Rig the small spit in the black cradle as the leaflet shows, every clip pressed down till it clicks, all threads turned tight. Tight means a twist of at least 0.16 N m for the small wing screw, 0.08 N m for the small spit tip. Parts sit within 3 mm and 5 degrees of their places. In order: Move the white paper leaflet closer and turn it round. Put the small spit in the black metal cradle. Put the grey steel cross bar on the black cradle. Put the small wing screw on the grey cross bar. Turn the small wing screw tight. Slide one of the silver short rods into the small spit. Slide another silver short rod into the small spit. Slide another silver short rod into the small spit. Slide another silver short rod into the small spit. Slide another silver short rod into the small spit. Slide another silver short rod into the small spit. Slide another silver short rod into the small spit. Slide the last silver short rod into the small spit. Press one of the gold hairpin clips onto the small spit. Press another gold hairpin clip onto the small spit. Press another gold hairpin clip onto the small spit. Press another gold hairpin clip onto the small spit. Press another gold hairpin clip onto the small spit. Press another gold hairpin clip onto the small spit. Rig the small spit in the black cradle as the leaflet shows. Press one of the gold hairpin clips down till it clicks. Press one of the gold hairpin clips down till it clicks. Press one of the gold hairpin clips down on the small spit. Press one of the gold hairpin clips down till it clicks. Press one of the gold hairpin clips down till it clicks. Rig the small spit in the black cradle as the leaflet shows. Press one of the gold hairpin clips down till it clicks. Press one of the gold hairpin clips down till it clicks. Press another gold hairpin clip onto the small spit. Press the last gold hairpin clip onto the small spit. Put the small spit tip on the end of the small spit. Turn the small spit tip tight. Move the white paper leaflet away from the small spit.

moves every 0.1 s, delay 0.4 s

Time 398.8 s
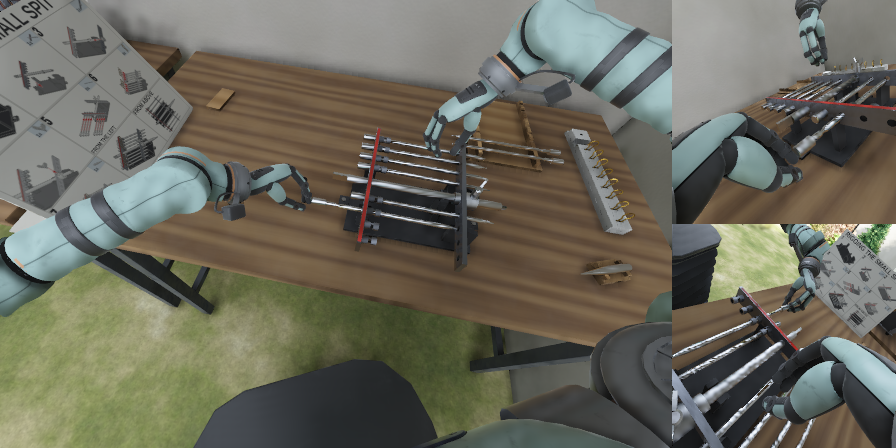C558 R555584341511598484401510497016t513525604i518554605m504554606e615543291 L490603322556582489448524418003t513468605i518452605m503453605e398579261

hold
hold
hold
L501498498
L503498498
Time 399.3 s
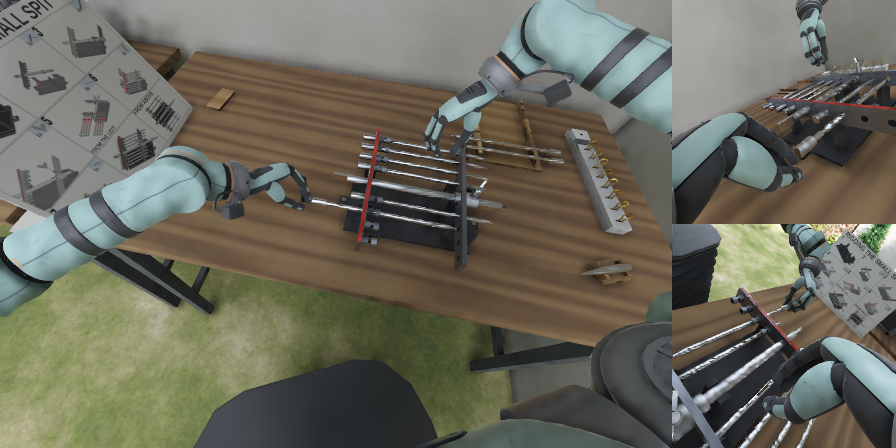C558 R555584341511598484401510497016t513525604i518554605m504554606e615543291 L490602323556582489448524418003t513468605i518453605m503453605e397579261

L506499497
L508499497
L508498497
L506498497
hold
hold
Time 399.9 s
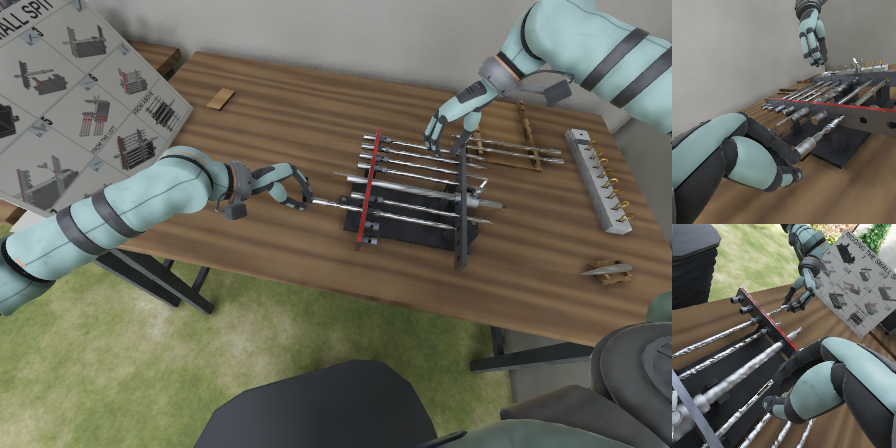C558 R555584341511598484401510497016t513525604i518554605m504554606e615543291 L491602322556582489448524418003t513468605i518453605m503453605e398579261

hold
L501498498
L503498498
L507499498
L510499497
L514498495
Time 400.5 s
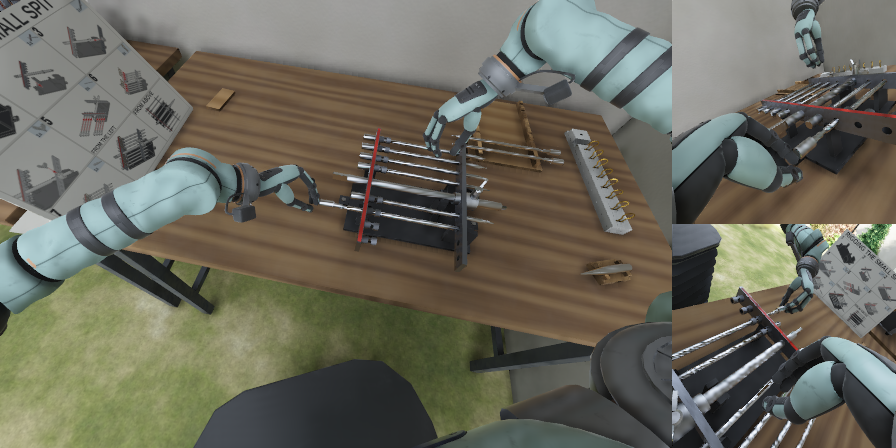C558 R555584341511598484401510497016t513525604i518554605m504554606e615543291 L494602322556582489448524418003t513468605i518453605m503453605e399580262

L517498495
L519498495
L517497495
L514497495
L510498496
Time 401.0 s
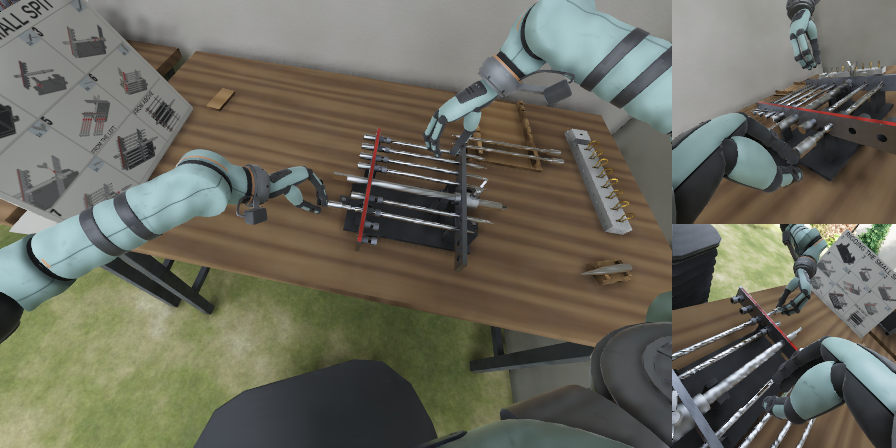C558 R555584341511598484401510497016t513525604i518554605m504554606e615543291 L499602321556582489448524418003t513468605i518453605m503453605e402581264

L506499497
L503499498
hold
hold
R505498501501502500500 L500498497
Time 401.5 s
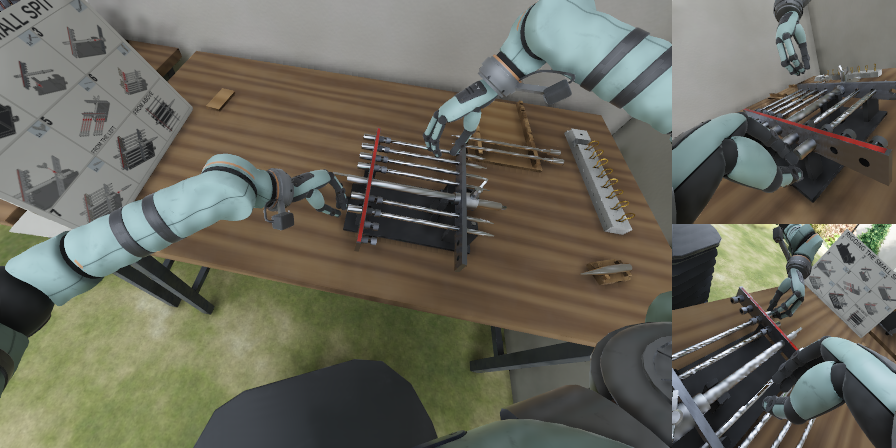C558 R555584341511598484401510497016t513525604i518554605m504554606e614543291 L507602319556582489448524418003t513468605i518453605m503453605e408582267

R510499504501505500500 L498496498i501497501
R518499509501510501500 L495490499
R525498515502516500500 L491486499i501497501
R531498518504523500500 L484483495501500498500i500500501
R536497520505528500500 L476481491502500497500i500501500
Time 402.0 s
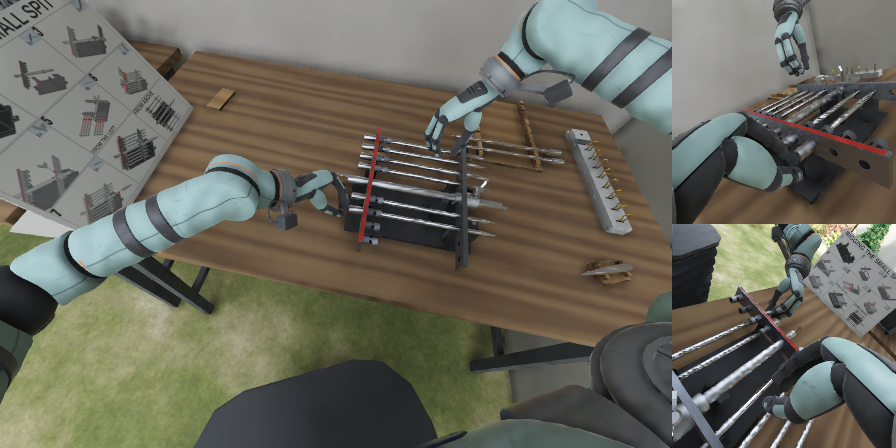C558 R556584341511598484401510498016t513525604i518554605m504554606e615542291 L508602319556582489448524418002t513468605i517454605m503453605e409582267

R537497521505530500500 L467484485503500496500
R537498521505531499500 L461488480504500494500
R537498521505532499500 L457490478505500494500
R536498521505533499500 L455491477505500494500
R536498520504533498500 L455492477504500493500
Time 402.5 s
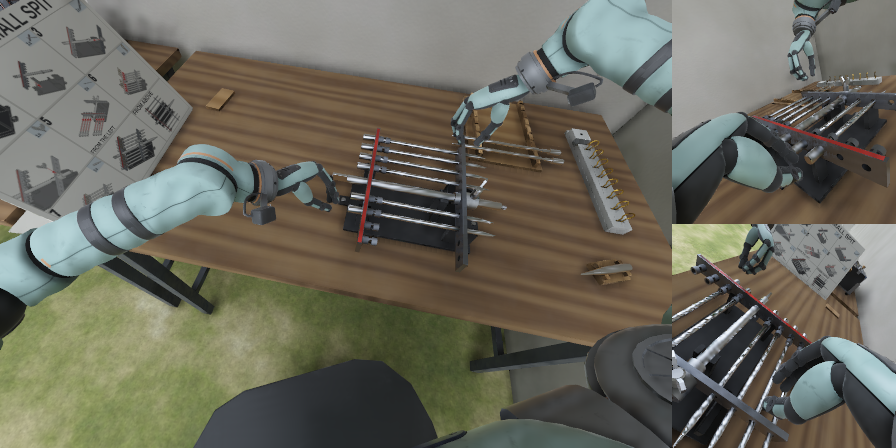C558 R570584350504599486406508534016t513525604i518554605m504554606e620539283 L501595317558581490449527418004t513468605i518452606m503453605e401579264

R535498520504532497500 L455492477504500493500
R535498520504532496500 L455492477505500493500e478497449
R534499520503532496500 L456493478505500493500e486505447
R532501520503530496500 L460493480504500494500e493509452
R530503519503528496500 L466494483504500495500e498510460
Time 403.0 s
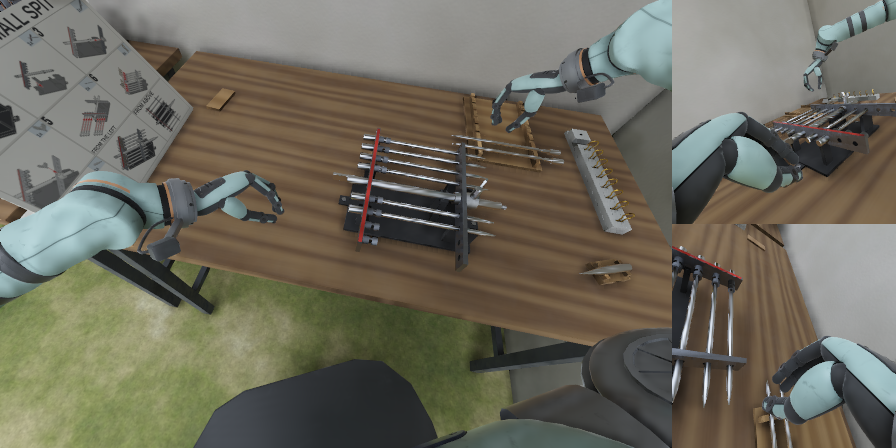C558 R591584363499600493444505582016t513525604i518554605m504554606e624534277 L478589306567574498454540421003t513468605i518453605m503453605e381576242

R527511516503523497500 L476496488503500496500e500509473
R521519513502516497500 L485497492501500497500e501507485
R516528510501510498500 L493498496
R512531507501505499500
R509530504501503499500
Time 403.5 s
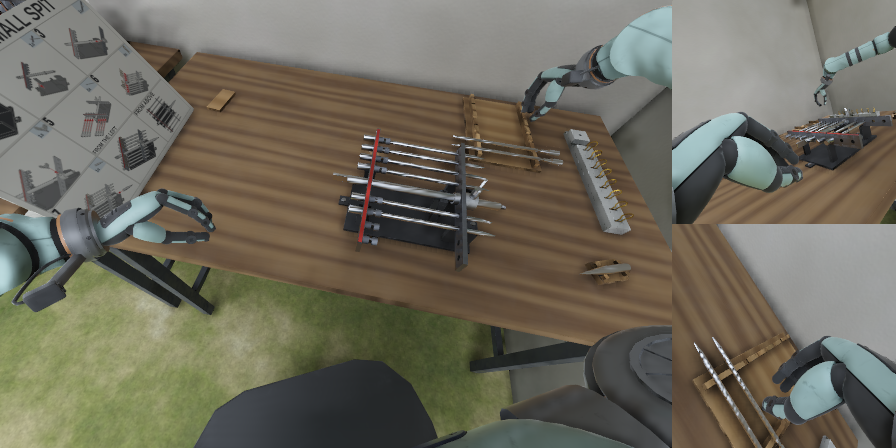C558 R610585375503600498499502600016t513525604i518554605m504554606e622536280 L456586296575566505459551425003t513468605i518453605m503453605e374577216

R507525503
R504517502500501499500
R502509501
R501503500
hold
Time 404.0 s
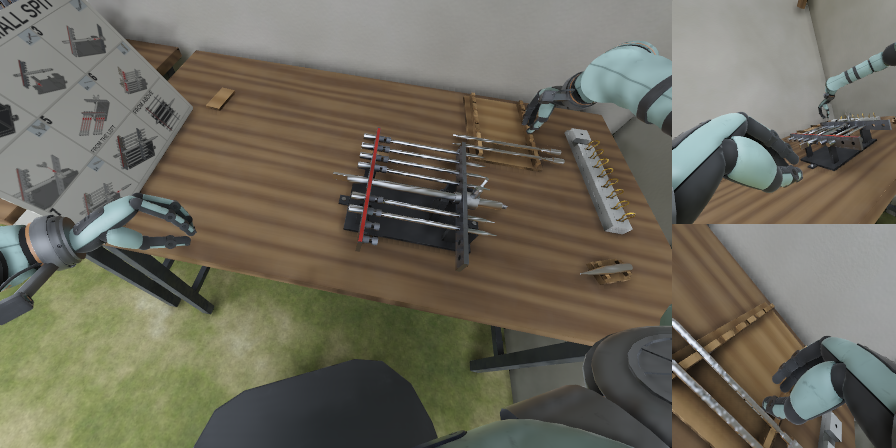C558 R619599381505600500517500599016t513525604i518554605m504554606e620543285 L452585293576564505460553425003t513468605i518453605m503453605e374577211

hold
hold
hold
R498498499
hold
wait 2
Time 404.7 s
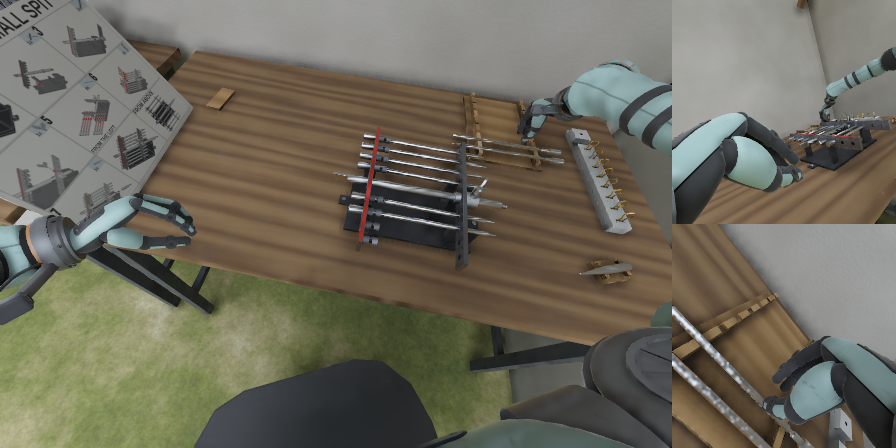C558 R621605382506600499518500598016t513525604i518554605m504554606e619547286 L452585293576564505460553425003t513468605i518453605m503453605e374578211

R500500498500501500500
R500503498
R500507498
R500510499
R500511499500500501500
R501510498
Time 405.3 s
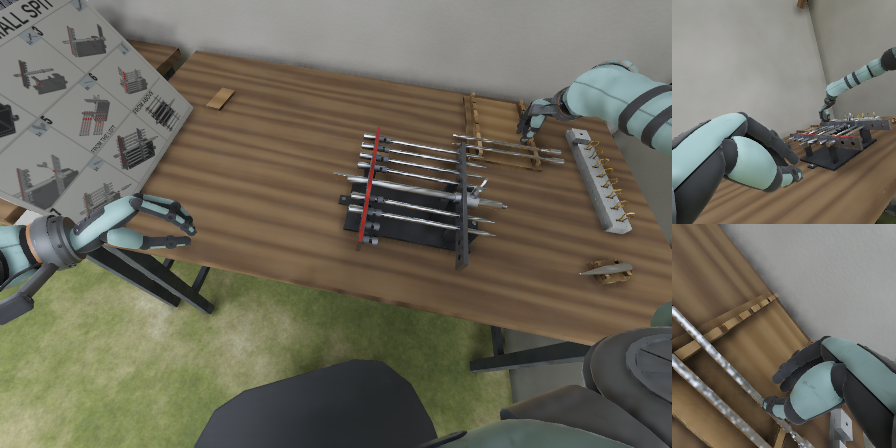C558 R620605382505600499518500598016t513525604i518554605m504554606e619547286 L452585293576564505460553425003t513468605i518453605m503453605e374578211

R500507499e497503502
R500504499e497501503
hold
hold
Rt500503500i500498500m500497500
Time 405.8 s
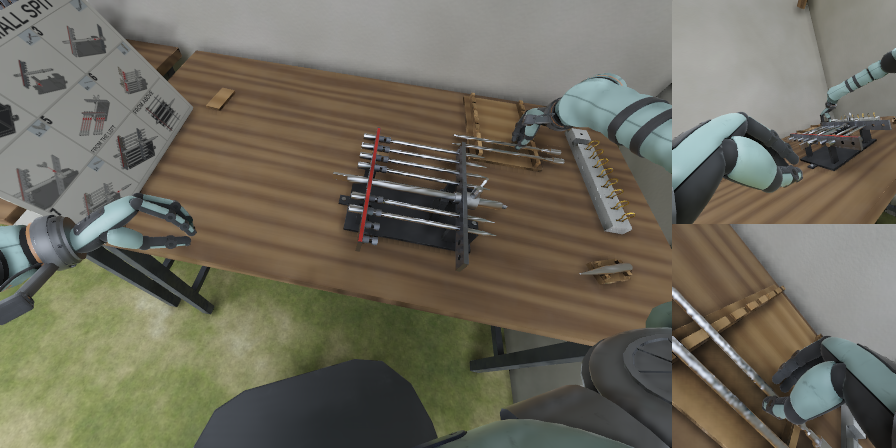C558 R621612381505600499518500598016t513525604i518554605m504554606e618550287 L452585293576564505460553425003t513468605i518453605m503453605e374578211

Rt500505500i500496500m500494500
Rt500505500
Rt500505500i500496500m500494499
Rt500505500i500496500m500494499
Rt499500500m500499500
Ri500496500
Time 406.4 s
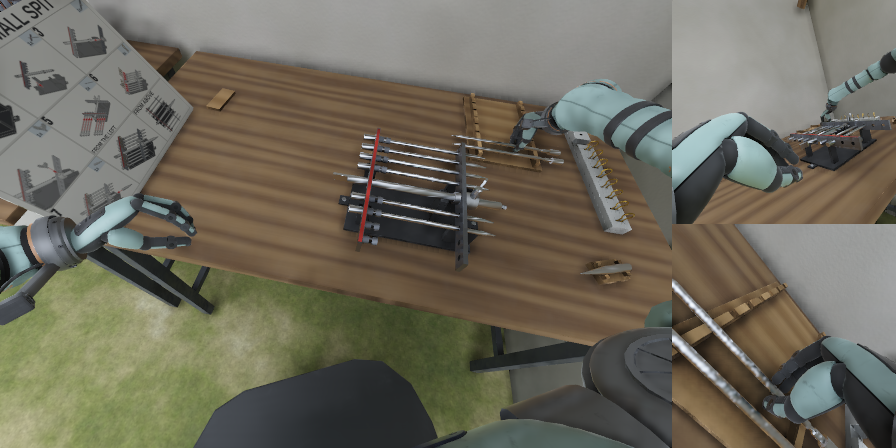C558 R621613382505600499518500598012t513527605i518552605m504551606e618550287 L452585294576564505460553425003t513468605i518453605m503453605e374578211

Rt500504499i500499500m500498499
Rt501509498i500498499m500496499
Rm500496498
Ri500497498
Rm500496498
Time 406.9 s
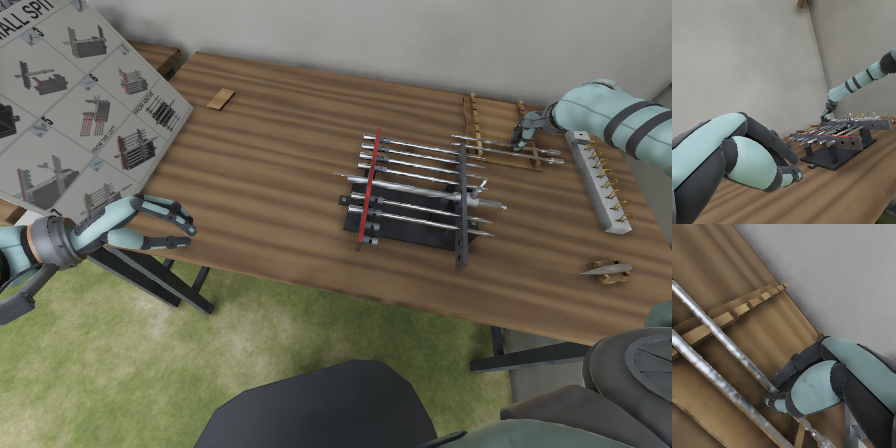C558 R621613382505600499518500598006t512529605i518548605m504548606e618550288 L452585294576564505460553425003t513468605i518453605m503453605e374578211

hold
hold
R499495499
R499491499
R499484498i499497500
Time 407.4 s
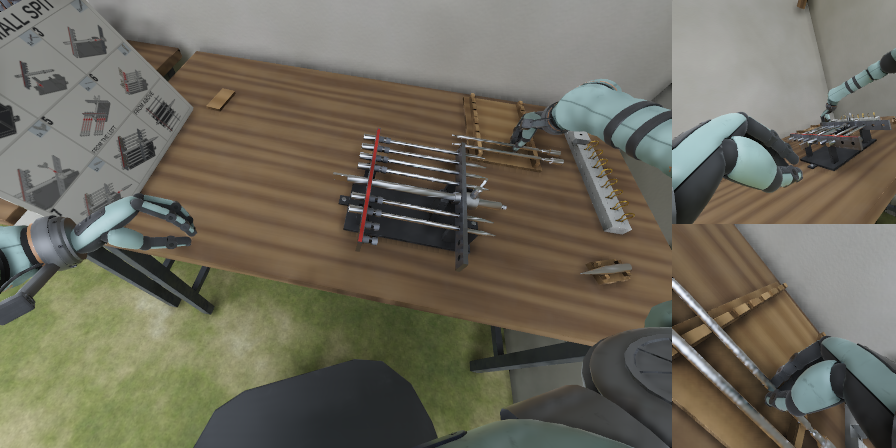C558 R621613382505600499518500598004t513531605i518548605m503547606e618550287 L452585294576564505460553425003t513468605i518453605m503453605e374578211

R498477497500499500500
R494467496500497500500t500506498
R490460495500494500500
R485457494499491500500
R480458492499488500500
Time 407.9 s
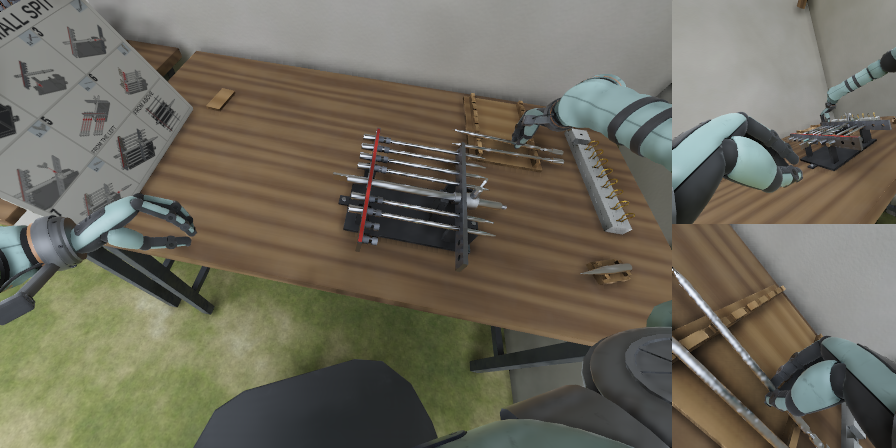C558 R621610382504600499518500598004t513531605i518548605m503547606e618548287 L452585294576564505460553425003t513468605i518453605m503453605e374578211

R471466489499483499500
R464477485498479499500
R457487483498476499500
R452494482498473499500
R449498481498472499500
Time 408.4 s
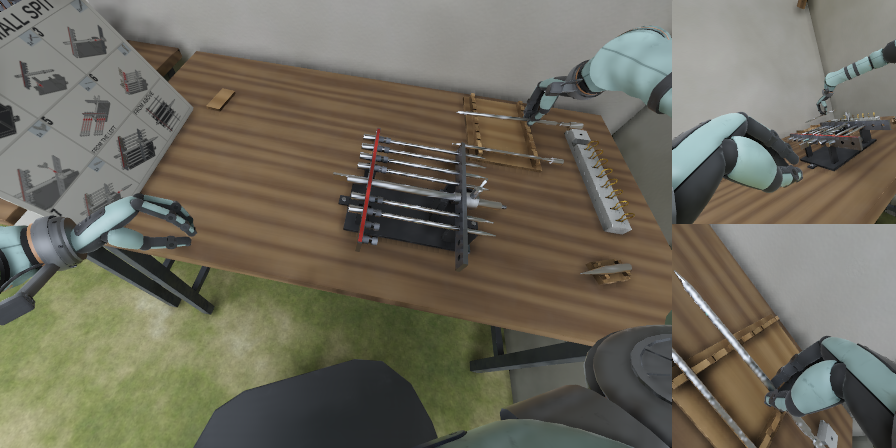C558 R614590379505600499505501600004t513531605i517548606m503547606e621539283 L452585294576564505460553425003t513468605i518453605m503453605e374578211

R449499480498472499500
R449499480497472499500
R449498480497472499500e492506514
R449498481498472499500
R449499480498472499500
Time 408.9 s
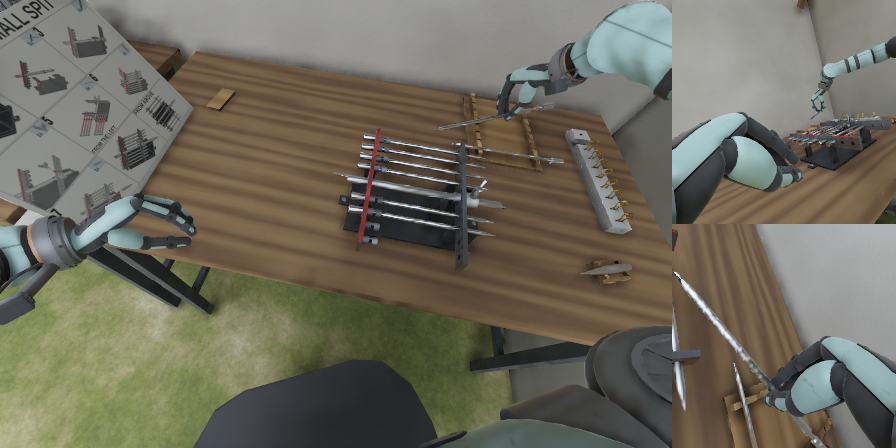C558 R591584370509600499459504591004t513531605i517548606m503547606e622536281 L452585294576564505460553425003t513468605i518453605m503453605e374578211

R449499480497471499500
R449498481497471499500
R450498481498472499500t499506498i500496498m500498499
R450498480499472499500
R451498480500472499500
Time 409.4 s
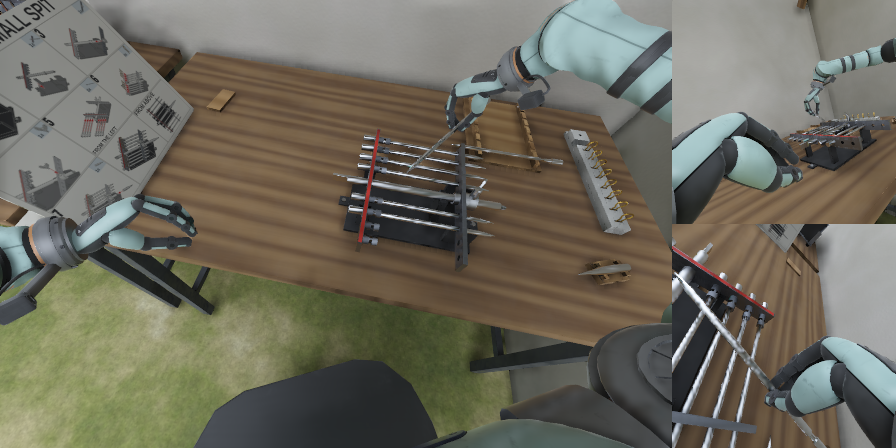C558 R563585360513599501419510558004t513531605i517548606m503547606e618540287 L452585294576564505460553425003t513468605i518453605m503453605e374578211

R451498480501472498500
R451499480501472498500
R451498480501471498500
R452498480501471498500
R452498480501472498500
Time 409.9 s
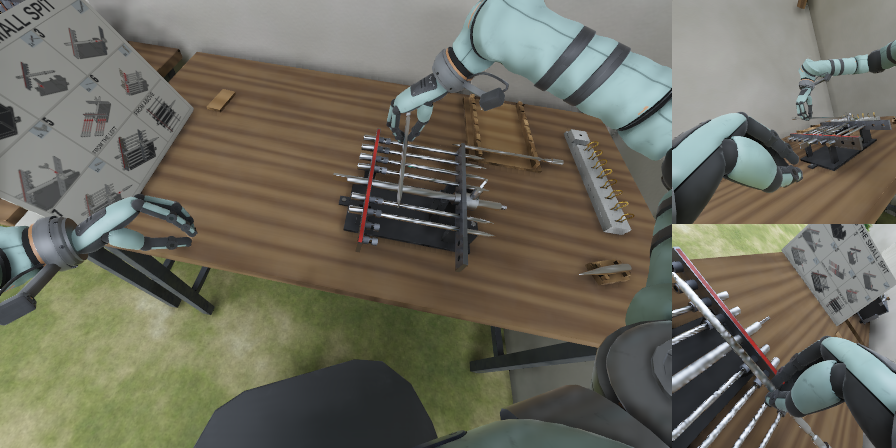C558 R535584349514599506401514506004t513531605i517548605m503547606e606546300 L452585294576564505460553425003t513468605i518453605m503453605e375578211

R452498480501472498500
R452498480502472499500
R452498480502472499500
R453498480502472498500
R454500481501472498500
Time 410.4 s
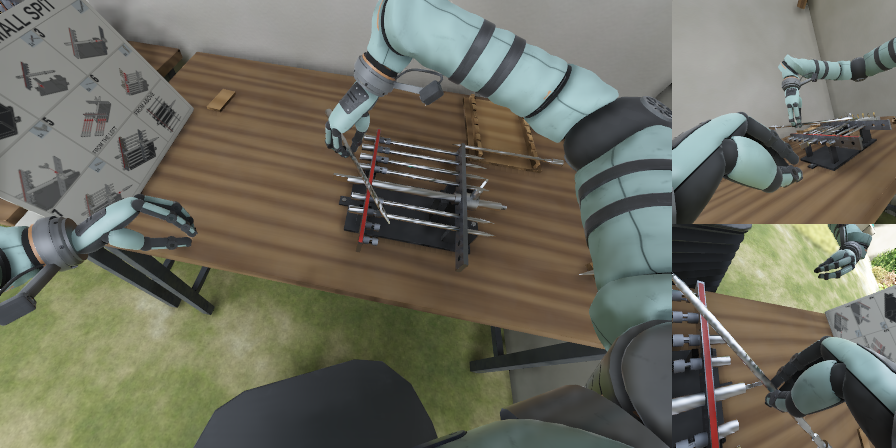C558 R508585339513598516414519453004t512531605i517548605m503547606e584550312 L452585294576564505460553425003t513468605i518453605m503453605e375578211

R457502482501474498500
R462508484502478499500
R469516486502483500500
R481522489501489500500
R493524491501493500500
